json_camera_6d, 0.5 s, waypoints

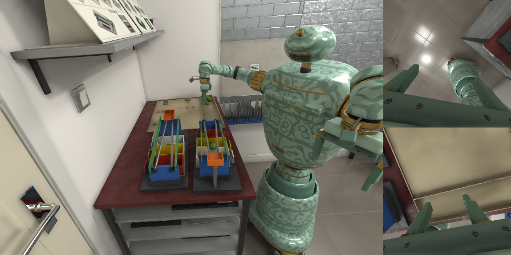R 79 -179 1202, -1 88 47, 0 -47 88, 62. L 372 106 456, 5 86 50, -43 -43 79, 110. Base. Camera 592, -6 -86 -50
{"right": {"position": [0.079, -0.179, 1.202], "rotation": [-1.000, -0.012, -0.007, -0.001, -0.466, 0.885], "gripper": 0.062}, "left": {"position": [0.372, 0.106, 0.456], "rotation": [-0.901, 0.258, -0.350, -0.431, -0.431, 0.793], "gripper": 0.110}, "base": [0.000, 0.000, 0.000]}

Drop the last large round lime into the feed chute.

{"right": {"position": [0.120, -0.259, 1.386], "rotation": [-0.999, 0.039, 0.009, -0.011, -0.488, 0.873], "gripper": 0.062}, "left": {"position": [0.372, 0.106, 0.456], "rotation": [-0.901, 0.258, -0.350, -0.431, -0.430, 0.793], "gripper": 0.110}, "base": [0.000, 0.000, 0.000]}
